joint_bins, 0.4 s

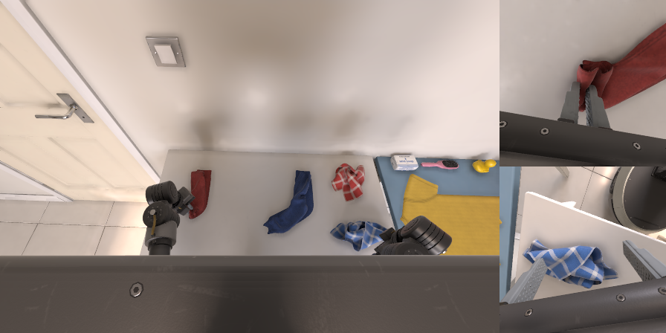R joints -15 -8 36 117 12 -101 -79, 235 -421 862, 0 0 -100, -51 86 0, 110. L joints -4 -9 12 92 0 -81 31, 402 242 783, 12 -12 -99, 69 -71 17, 11. Torso joints 929. Base. Head 0 60. Camera 116 -1 1608, 50 0 -87, 0 -100 0

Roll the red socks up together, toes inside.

128 128 128 128 128 128 128 255 129 128 128 126 128 128 128 14 128 128 128 128 128 128
